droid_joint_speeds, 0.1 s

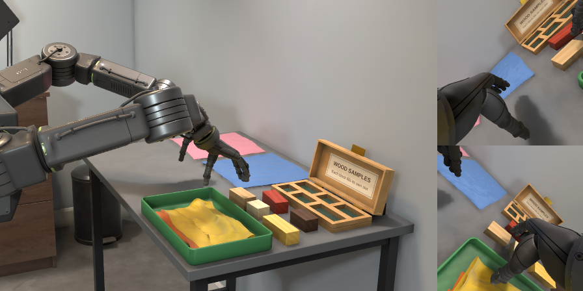R joints 107 18 -114 83 -109 61 -102, 633 -43 883, 1 -1 -100, 100 -5 1, 81, tips 12 -10 103, 18 89 104, 3 89 105, -11 90 102, -24 87 86. L joints 110 31 -119 83 77 -49 58, 656 146 886, 1 0 -100, -100 6 -1, 81, tips 12 10 103, 18 -89 104, 3 -90 105, -11 -90 102, -24 -87 86. Torso joints 593. Base. Camera -97 -1320 1412, 47 84 -29, 88 -48 2

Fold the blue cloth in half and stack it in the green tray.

[-0.08, -0.16, 0.04, -0.32, 0.07, -0.03, -0.16, 0.00, 0.000, 0.000, 0.000, 0.000, 0.000, 0.000, 0.000, 0.000, 0.000, 0.000, 0.000, 0.000, 0.000, 0.000, 0.000, -0.05, 0.01, 0.01, -0.10, 0.03, 0.04, -0.11, 0.00, 0.000, 0.000, 0.000, 0.000, 0.000, 0.000, 0.000, 0.000, 0.000, 0.000, 0.000, 0.000, 0.000, 0.000, 0.000, 0.000, 0.000, 0.000, 0.00]
